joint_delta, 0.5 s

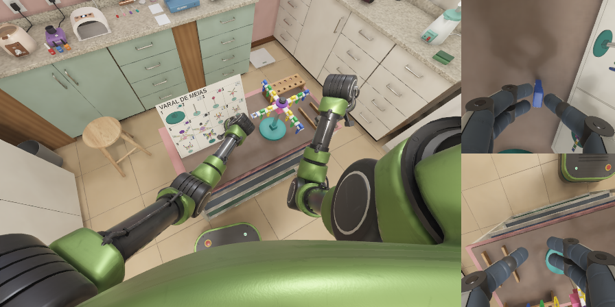R joints 29 12 115 -32 -102 -137, 446 -487 282, 0 3 -100, -6 100 3, 23, tips 0 -21 146, 12 19 147, -12 20 147. L joints -42 31 52 -38 -68 -106, 566 -130 86, 0 -1 -100, 93 37 0, 14, tips 0 16 146, 12 -15 147, -12 -16 147. Torso joints 750. Base. Camera 95 -16 934, 43 -9 -90, -22 -98 0

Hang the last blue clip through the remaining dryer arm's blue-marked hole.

R500500499500500500501t500500500i500500500m500500500 L500499500501503496486t500490498i500508499m500507499 B500500500
